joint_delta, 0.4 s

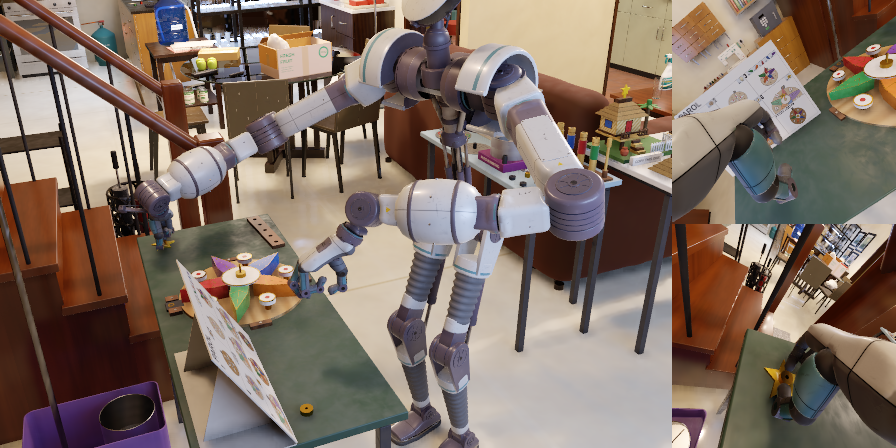R joints 54 49 -48 61 36 -104 133, 638 -664 803, 0 0 -100, -64 -77 0, 13, tips 25 34 133, 26 81 134, 9 54 91. L joints 78 58 -84 120 46 -56 47, 613 161 966, -1 0 -100, -91 41 1, 23, tips 24 -28 133, 25 -88 135, 8 -54 93. Torso joints 547. Camera 1435 1262 1819, -56 -70 -43, -77 64 -3

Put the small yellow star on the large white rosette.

R500500500499500501500504t500498501i499505502m499500501 L500499500500500499500501t500500500i500499500m500500500
